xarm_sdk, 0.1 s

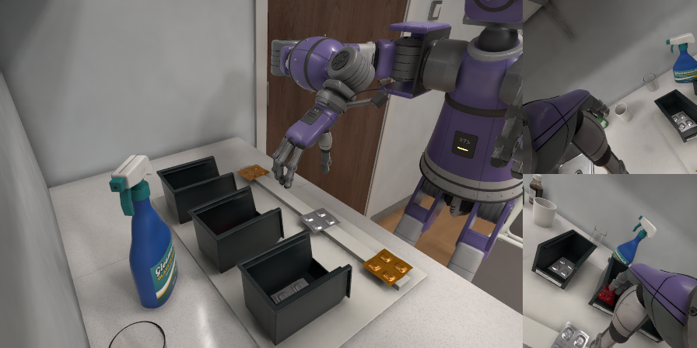R 481 -143 154, 1 0 -100, 99 -15 1, 88, tips 15 -5 124, 21 98 126, 4 99 126, -12 99 121. L 543 184 363, 0 0 -100, -100 0 0, 96, tips 15 12 123, 21 -106 124, 4 -106 125, -13 -107 122. Base. Camera 926 232 492, -56 -65 -51, -76 65 0
right.set_servo_cartesian([481.0, -143.4, 154.0, 179.6, -0.2, 81.5])
right.set_gripper_position(782)
right.move_thumb(15.0, -4.8, 124.3)
right.move_index(21.1, 98.3, 125.5)
right.move_middle(3.7, 98.6, 125.5)
right.move_ring(-12.3, 99.0, 121.5)
left.set_servo_cartesian([543.0, 183.6, 362.9, -180.0, -0.1, -90.0])
left.set_gripper_position(850)
left.move_thumb(15.1, 12.0, 123.1)
left.move_index(21.1, -105.7, 124.2)
left.move_middle(4.0, -106.2, 125.3)
left.move_ring(-12.5, -106.9, 121.5)
base.move(0.0, 0.0, 0.0)

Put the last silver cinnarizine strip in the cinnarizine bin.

right.set_servo_cartesian([465.7, -134.4, 132.2, 179.9, -0.2, 80.5])
right.set_gripper_position(780)
right.move_thumb(15.0, -4.6, 124.3)
right.move_index(21.1, 98.8, 125.5)
right.move_middle(3.7, 98.8, 125.5)
right.move_ring(-12.3, 99.2, 121.4)
left.set_servo_cartesian([542.9, 183.5, 363.6, -179.9, -0.1, -90.1])
base.move(0.0, -0.2, 0.0)
